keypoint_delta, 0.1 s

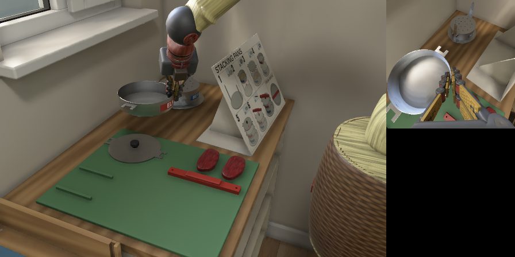R -49 431 939, -12 83 54, 97 0 22, 4. Base. Camera 626, 1 51 86, 100 -2 0

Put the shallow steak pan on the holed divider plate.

R496485552502500502494500500
